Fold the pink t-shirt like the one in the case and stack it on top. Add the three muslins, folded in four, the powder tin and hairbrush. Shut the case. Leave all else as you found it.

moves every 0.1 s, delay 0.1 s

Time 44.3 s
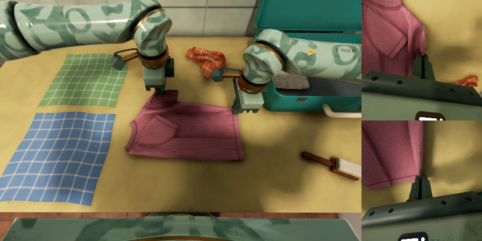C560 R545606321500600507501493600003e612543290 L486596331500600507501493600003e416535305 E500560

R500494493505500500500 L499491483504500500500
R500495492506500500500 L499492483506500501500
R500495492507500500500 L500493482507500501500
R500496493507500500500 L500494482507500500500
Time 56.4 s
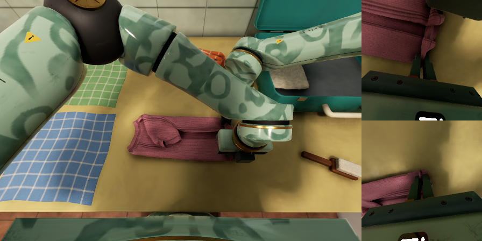C560 R538612315500599485600500499007e597524300 L537613290501600507600499499007e474528302 E500560

R491485500 L491483500
R488480500500500499500 L488479500
R488479499 L488480500500500499500
R488480500500500499500 L487481501
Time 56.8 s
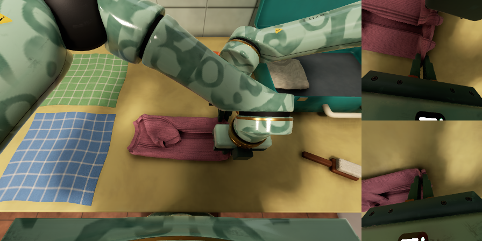C560 R533605315501599485600499499007e594520301 L532605290501600507600499499007e468522304 E500560

R487481501500500498500 L487481500500500499500
R486481501500500498500 L486481500500500499500
R485482500500500498500 L485482500500500499500
R484483500500500498500 L485483500500500498500
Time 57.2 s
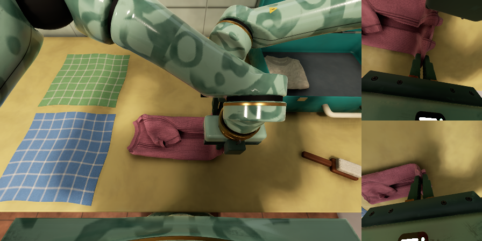C560 R528597315503599485600497499007e590516302 L527598290503600507600497499007e462517305 E500560

R484483500500500498500 L484483501500500498500
R483484501500500498500 L482484501500500498500
R482485500500500498500 L481485500500500498500
R481488500500500498500 L481488500500500498500e474497502
